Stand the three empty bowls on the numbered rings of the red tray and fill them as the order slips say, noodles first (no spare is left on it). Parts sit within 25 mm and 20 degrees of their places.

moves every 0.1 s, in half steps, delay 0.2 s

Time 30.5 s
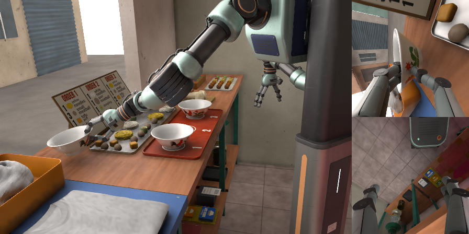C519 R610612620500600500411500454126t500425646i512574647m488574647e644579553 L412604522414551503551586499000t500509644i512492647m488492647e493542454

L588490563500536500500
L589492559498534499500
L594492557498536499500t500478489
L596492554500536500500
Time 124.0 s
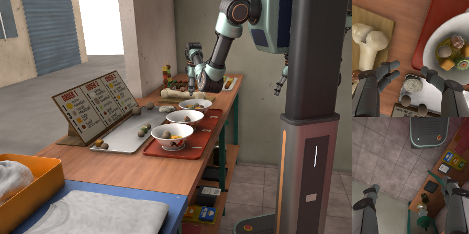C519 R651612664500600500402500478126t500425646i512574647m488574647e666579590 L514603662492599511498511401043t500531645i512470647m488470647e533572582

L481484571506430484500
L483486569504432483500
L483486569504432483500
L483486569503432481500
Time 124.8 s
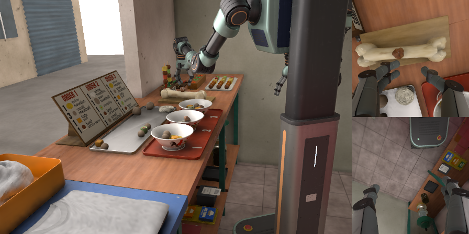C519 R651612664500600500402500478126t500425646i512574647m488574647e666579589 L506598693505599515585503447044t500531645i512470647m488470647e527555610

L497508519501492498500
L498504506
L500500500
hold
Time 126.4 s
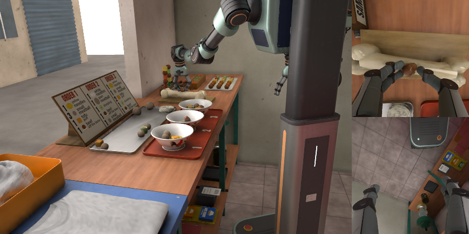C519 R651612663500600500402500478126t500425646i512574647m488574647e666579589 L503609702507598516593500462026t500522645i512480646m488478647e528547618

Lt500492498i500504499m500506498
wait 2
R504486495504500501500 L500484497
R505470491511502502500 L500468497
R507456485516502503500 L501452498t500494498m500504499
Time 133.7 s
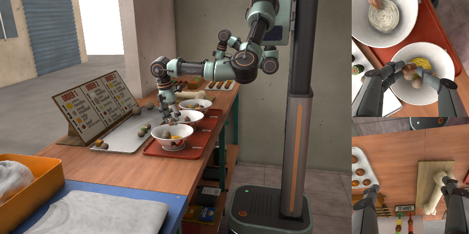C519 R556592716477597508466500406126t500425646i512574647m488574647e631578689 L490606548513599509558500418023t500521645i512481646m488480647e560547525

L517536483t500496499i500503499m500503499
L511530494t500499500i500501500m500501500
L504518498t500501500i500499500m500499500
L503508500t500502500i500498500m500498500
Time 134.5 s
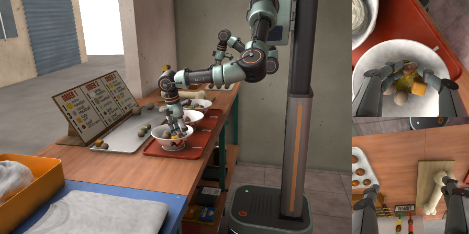C519 R555592717477597508466500406126t500425646i512574647m488574647e631578689 L497617541515598509551500414028t500523646i512478646m488477647e565546522

hold
L502494501i500499500
L500482503
L498466506t500504500i500496500m500496500
L483448514
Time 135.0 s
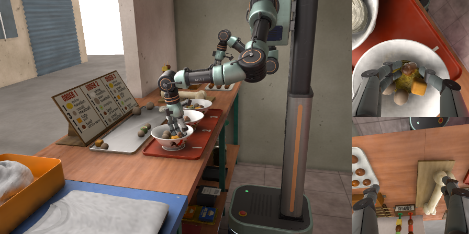C519 R556592717477597508466500406126t500425646i512574647m488574647e631578689 L497617541515598509551500414034t500526646i512475647m488475647e565546522

L464438524499496502500
L445446540495486503500
L429464549492478506500
L418482556492474506500
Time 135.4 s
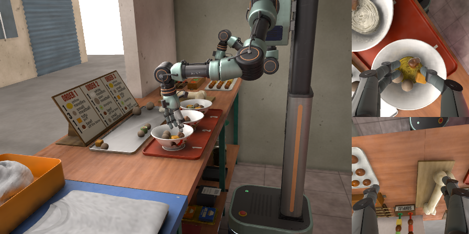C519 R556592716477597508466500406126t500425646i512574647m488574647e631578689 L492608544514599509552500415041t500530646i512472647m488471647e561544522

L414492558492474506500
L416500557492474509500
L420506556492474509500
L423514553492474509500
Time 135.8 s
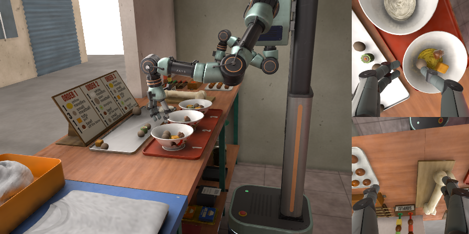C519 R555592717477597508466500406126t500425646i512574647m488574647e631578688 L475603555509599505566498425042t500530646i512471647m488471647e548554541

L426522550492476509500
L442532540495480509500
L462538528496488507500
L481536513
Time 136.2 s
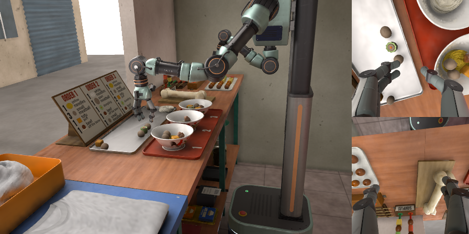C519 R556592717477597508466500406126t500425646i512574647m488574647e631578688 L458606566503600501579498439042t500530646i512471647m488471647e535554560

L495524503499498502500
L503512500
hold
hold
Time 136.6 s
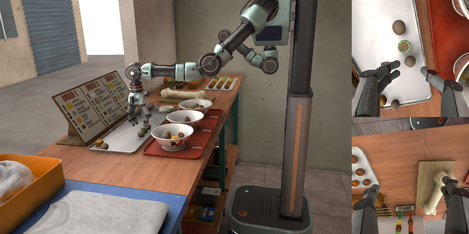C519 R556592717477597508466500406126t500425646i512574647m488574647e632578688 L452614570501600500583499444042t500530646i512471647m488471647e531552567

hold
L503512500
L503526500
L502536501502500501500
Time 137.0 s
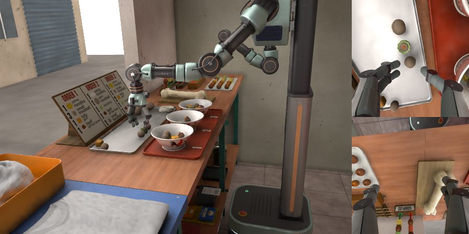C519 R556592717477597508466500406126t500425646i512574647m488574647e631578688 L452615570500600500583500444042t500530646i512471647m488471647e531552567

L502540501t500495500i500504500m500505500
L503532503t500488500i500512500m500513500
L504518501499500502500t500496500i500502500m500502500
L503506500t500495499i500504499m500505499
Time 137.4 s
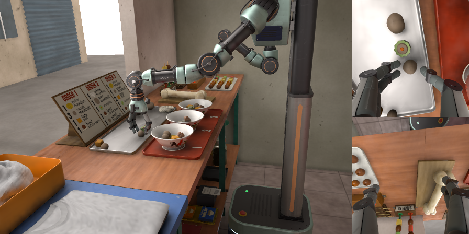C519 R556592717477597508466500406126t500425646i512574647m488574647e631578688 L452623570500600500583500444037t500528646i512473647m488473647e531552568

Lt500494498i500505499m500506498
Li500506499
Lt500496499m500504499
Lt500496499i500503499
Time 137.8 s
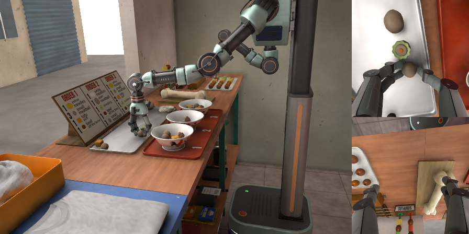C519 R556592717477597508466500406126t500425646i512574647m488574647e631578688 L452625570500600500583500444025t500521645i512479646m488480646e531552569

Lt500495499
hold
L503498500
L503496500i500504499m500504499
L503484500
L506468500
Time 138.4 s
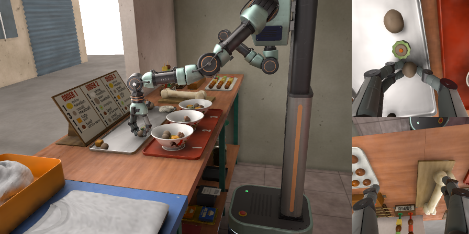C519 R556592717477597508466500406126t500425646i512574647m488574647e631578688 L452625570500600500583500444023t500520645i512480646m488480646e531552569

L515448495500506500500t500495498
L526432488500516500500
L540430479500536500500
L551438475500554500500
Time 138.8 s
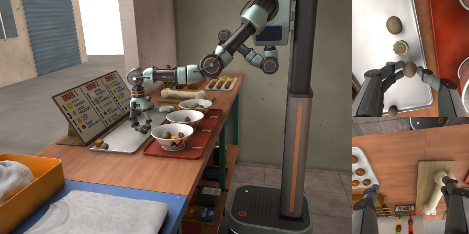C519 R555592717477597508466500406126t500425646i512574647m488574647e631578688 L454617569500600500581500441022t500520645i512480646m488481646e533554566

L559452469501562498500
L563462467501566498500
L564470465500566500500
L568476464500566500500
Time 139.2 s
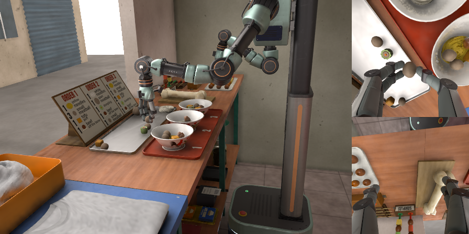C519 R556592717477597508466500406126t500425646i512574647m488574647e631578688 L464605563499600500552501415022t500520645i512480646m488481646e542557554

L571484463500564497500
L568494464500562497500
L566508467500560500500
L557522470500554500500
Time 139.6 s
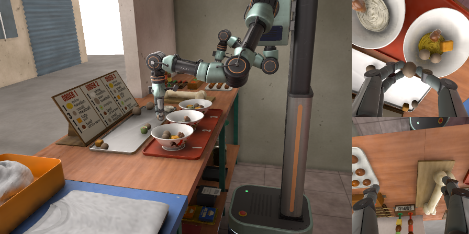C519 R556592717477597508466500406126t500425646i512574647m488574647e631578688 L479601555500600500506500400022t500520645i512480646m488481646e553554536

L545538478501538498500
L531548485501520498500
L518548492500508500500
L511540496
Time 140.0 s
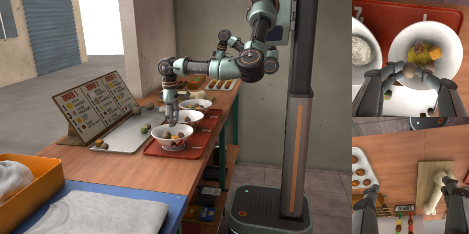C519 R556592716477597508466500406126t500425646i512574647m488574647e631578689 L489608549500600500472500404022t500519645i512480646m488481646e564546523

L506528500
L503516500t500497499m500502499
L503506500t500499500i500501500m500501500
Lt500501500i500499500m500499500
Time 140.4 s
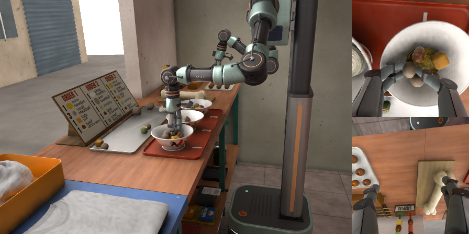C519 R555592717477597508466500406126t500425646i512574647m488574647e631578689 L491616548500600500470500405022t500519645i512480646m488481646e567549524

Lt500502500i500498500m500498500
Lt500503500i500496500m500496500
Lt500504500i500496500m500496500
Lm500496500
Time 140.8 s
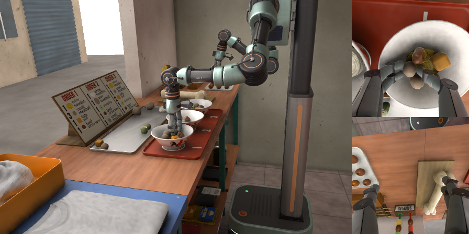C519 R556592717477597508466500406126t500425646i512574647m488574647e631578688 L491617548500600500470500405025t500521645i512479646m488480646e567550525

Lm500496500
hold
hold
Lm500497501
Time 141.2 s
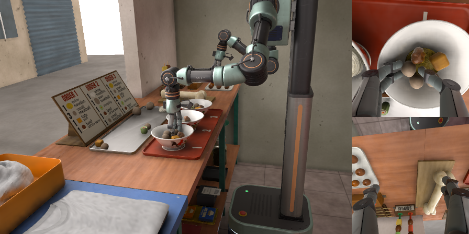C519 R556592716477597508466500406126t500425646i512574647m488574647e631578688 L491616548500600500470500404031t500525645i512476646m488477646e567550525

Lm500497501
hold
Lm500497500
hold
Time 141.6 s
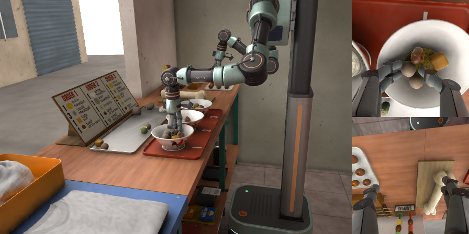C519 R556592717477597508466500406126t500425646i512574647m488574647e631578689 L491616548500600500470500404032t500525645i512476646m488476646e567550525

hold
L500482503
L496464507500498500500
L482448518502488501500m500500501
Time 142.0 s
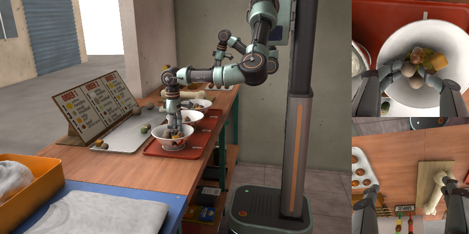C519 R556592717477597508466500406126t500425646i512574647m488574647e631578689 L491616548500600500470500404032t500525645i512476646m488475646e567550525

L468444531502474501500t500504500i500497500m500498500
L463456537502456501500i500496500m500498500
L464474535504438501500t500504500
L468486531506432500500
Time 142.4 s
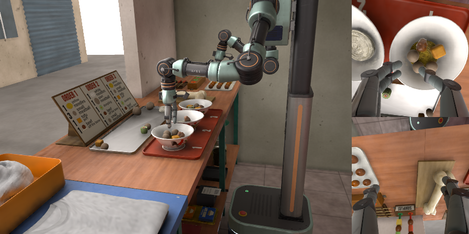C519 R556592716477597508466500406126t500425646i512574647m488574647e631578689 L486606552499600501484501401036t500527645i512474646m488473647e563549526

L470490529506432500500
L468494531506432500500
L468496531506432500500
L470498532506432500500
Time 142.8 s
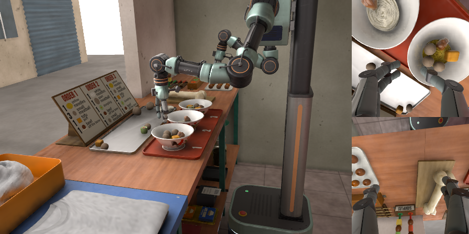C519 R556592717477597508466500406126t500425646i512574647m488574647e631578688 L478604559498600505533505406041t500530645i512472646m488472646e556554534

L470498532506432500500
L468500531507430498500
L468500531508430497500
L470502529508432497500
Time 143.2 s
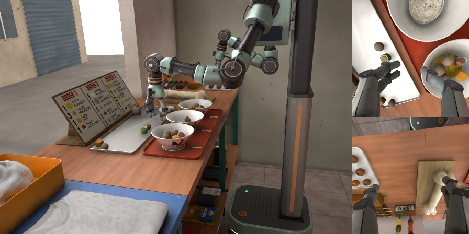C519 R556592717477597508466500406126t500425646i512574647m488574647e631578688 L471604566496600508575508434041t500530645i512472646m488472646e551557543

L470502529507432495500
L468504531507430495500
L470506529507432495500
L472512529508434497500
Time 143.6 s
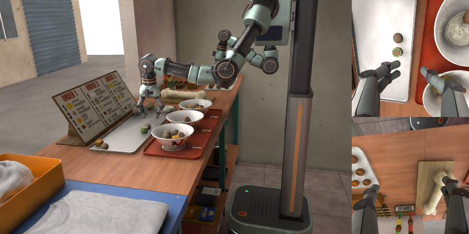C519 R556592717477597508466500406126t500425646i512574647m488574647e631578688 L464605572495599511598507479041t500530645i512472646m488472646e545558552

L474516527510436495500
L476520524507444495500
L480524520505456497500
L488528514504472498500
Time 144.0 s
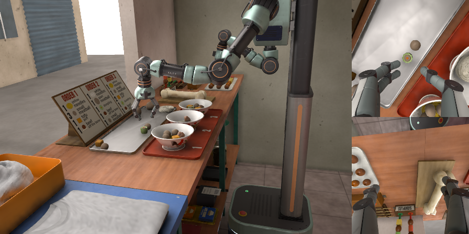C519 R556592717477597508466500406126t500425646i512574647m488574647e631578688 L457608578493599514596503527041t500530645i512472646m488472646e541558559

L495524506501486498500
L500512503
hold
hold
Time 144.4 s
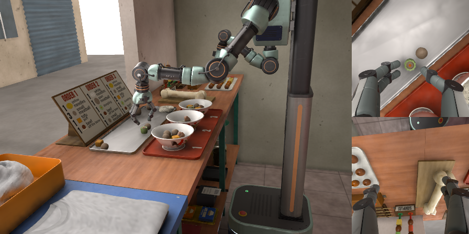C519 R556592717477597508466500406126t500425646i512574647m488574647e631578688 L455614581493599515590500544041t500530645i512472646m488472646e538558564

hold
L503498500
L503506500
L503518500502500501500
L503530500
L503540500
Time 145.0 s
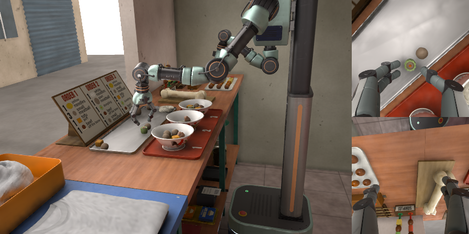C519 R556592717477597508466500406126t500425646i512574647m488574647e631578688 L454614581492599515590500544041t500530645i512472646m488472646e538558564

L503538500t500492500i500508500m500508500
L503526503500500500500t500489500i500511500m500512500
L503512503t500489500i500511500m500511500
Lt500497499i500502499m500503499
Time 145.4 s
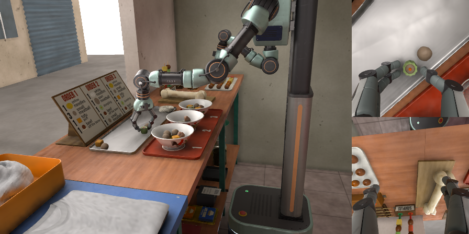C519 R556592717477597508466500406126t500425646i512574647m488574647e631578688 L455622580492598516590500544038t500528645i512473646m488473647e539559565

Lt500497499i500502499m500502499
hold
Lt500495499i500504499m500505499
hold
hold
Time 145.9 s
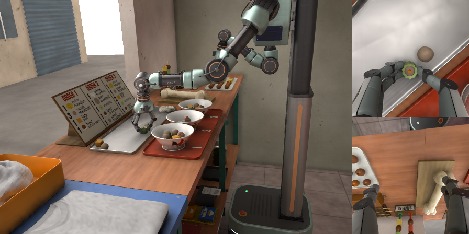C519 R556592717477597508466500406126t500425646i512574647m488574647e631578688 L455624581492598516590500544023t500521645i512480646m488480646e538559566

Lm500504499
hold
L503490500
L503476500
L510452501500498500500
L521430503500496500500
L540422506500488500500
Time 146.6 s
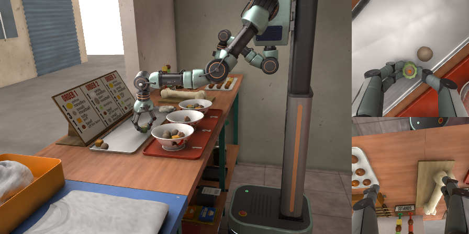C519 R556592717477597508466500406126t500425646i512574647m488574647e631578688 L455622581492598516590500544022t500520645i512481646m488481646e539559565

L560426507500478500500
L580438508498470499500
L594454510500468497500
L602468511501466498500
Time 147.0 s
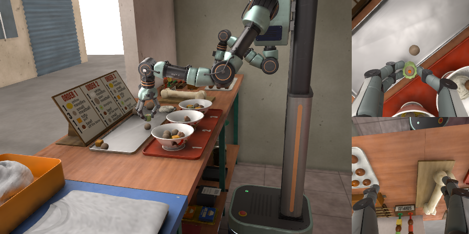C519 R556592717477597508466500406126t500425646i512574647m488574647e631578688 L462607581490598514585501552022t500520645i512481646m488481646e546562558

L606476512501464498500
L606482512501466498500
L609488512501466498500
L606502512500466500500
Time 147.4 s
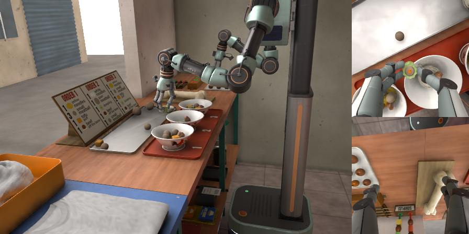C519 R556592717477597508466500406126t500425646i512574647m488574647e631578688 L483600583487599511570501572022t500520645i512481646m488481646e560564546

L593522511500470500500
L576540510501476498500
L553552506501484498500
L531556503
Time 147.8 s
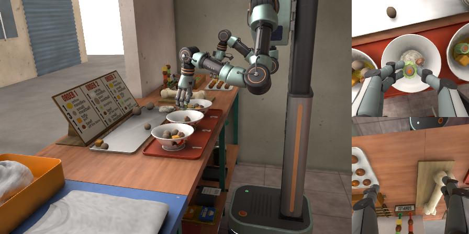C519 R556592717477597508466500406126t500425646i512574647m488574647e631578688 L505601585485598508551501586021t500520645i512481646m488481646e576563537

L516550503500498500500
L507538501t500498500i500502500m500502500
L506526500t500501500i500501500m500501500
L503514500t500501500i500498500m500498500
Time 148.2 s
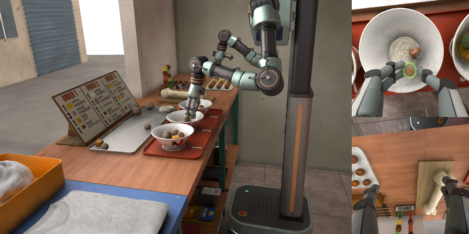C519 R556592717477597508466500406126t500425646i512574647m488574647e631578689 L512612586485599507544500590021t500520645i512481646m488481646e588567540

Lt500503500i500497500m500497500
Lt500504500i500495500m500496500
Li500497500
Li500498500m500497500
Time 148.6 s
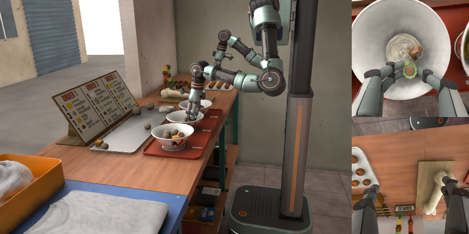C519 R556592717477597508466500406126t500425646i512574647m488574647e631578688 L513616586485599507544500590025t500522645i512479646m488479647e590568542

Lt500501500i500499500
Lt500501500i500499500
L500490500m500499500
L500476500
L486458501
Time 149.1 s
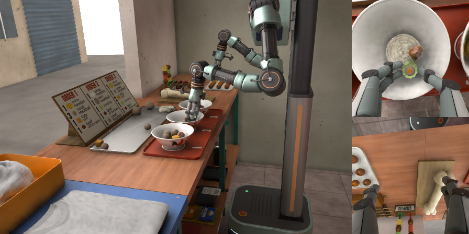C519 R556592717477597508466500406126t500425646i512574647m488574647e631578688 L513616586485599507544500590032t500525645i512476646m488476647e590568542

L462444504
L438448507500496500500t500504500i500495500m500496500
L416462509500492500500
L403480512500490500500
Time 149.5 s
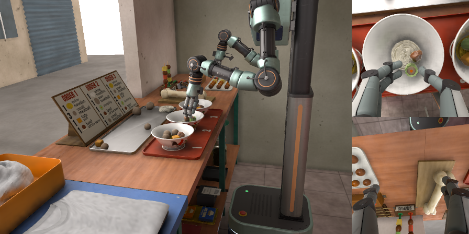C519 R556592717477597508466500406126t500425646i512574647m488574647e631578688 L509608587484598508544500590033t500526645i512476646m488475647e583567541

L399492510500490500500
L403500512499490502500
L401504510500488503500
L404510510500488503500
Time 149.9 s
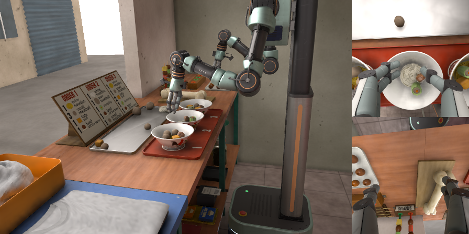C519 R555592717477597508466500406126t500425646i512574647m488574647e631578688 L489604589485599507538500592041t500530646i512471646m488471647e566570553

L406516508499490502500
L421524509499492502500
L441532507499494502500
L465534504500496503500
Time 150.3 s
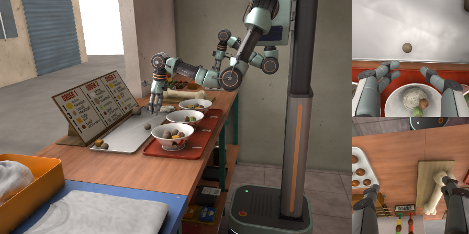C519 R556592717477597508466500406126t500425646i512574647m488574647e631578688 L467606591484599505531500595041t500530646i512471646m488471647e551567566

L486530501500498503500
L498518499
L501506498
hold
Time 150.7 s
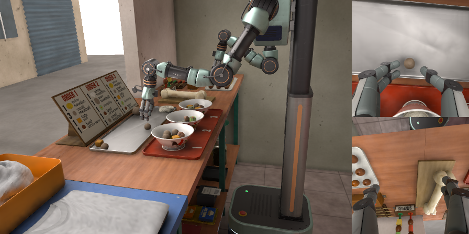C519 R555592717477597508466500406126t500425646i512574647m488574647e631578688 L458613592484599505528500596041t500530646i512471646m488471647e545565572

hold
hold
L503512500
L503526500
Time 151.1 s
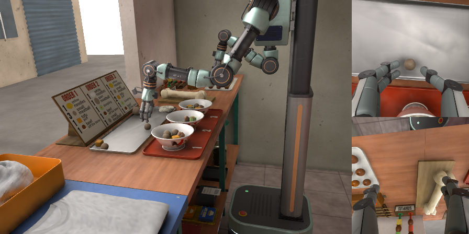C519 R556592717477597508466500406126t500425646i512574647m488574647e631578688 L458614592483598505527500596041t500530646i512471646m488471647e545565572

L502538501
L502540501t500496500i500504500m500505500
L502532501t500488500i500511500m500512500
L502518501i500511500
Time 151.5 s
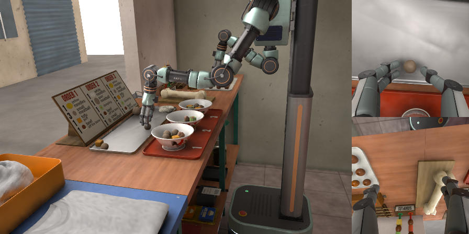C519 R556592717477597508466500406126t500425646i512574647m488574647e631578688 L458621592483598505527500596041t500530646i512471646m488471647e546566573

L503508500t500495500i500504500m500506500
Lt500501499i500501500m500501499
Lt500496498i500502499m500504498
Lt500493498i500504499m500506498
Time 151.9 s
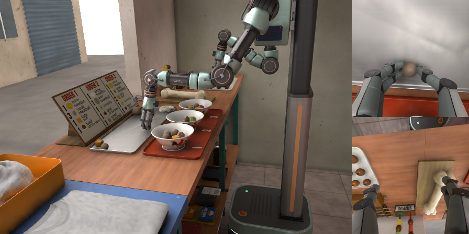C519 R556592717477597508466500406126t500425646i512574647m488574647e631578688 L458624592483598505527500596025t500521646i512479647m488480647e546566574

Lm500505499
hold
hold
hold
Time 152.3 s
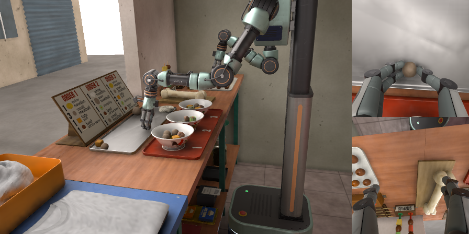C519 R556592717477597508466500406126t500425646i512574647m488574647e631578688 L458625592483598505527500596022t500520645i512480646m488480647e546566574

hold
hold
L501500498
hold
hold
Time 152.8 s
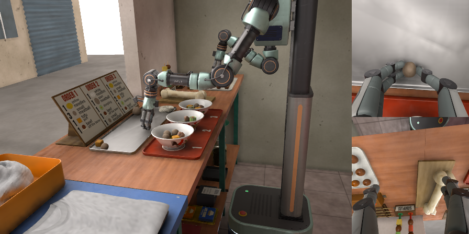C519 R556592717477597508466500406126t500425646i512574647m488574647e631578688 L458625592483598505527500596022t500519645i512480646m488481647e546566574

L504484498
L508466499
L518442500500498500500
L534424500500496500500
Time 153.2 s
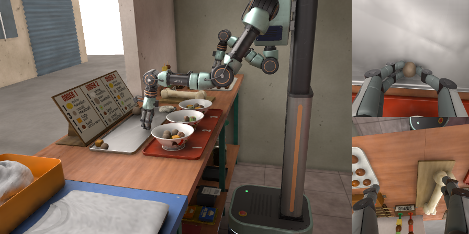C519 R556592717477597508466500406126t500425646i512574647m488574647e631578688 L458624592483598505527500596021t500519645i512481646m488481647e546566573

L557422501500494500500
L578432501500492500500
L595446500500490500500
L602464498501490498500
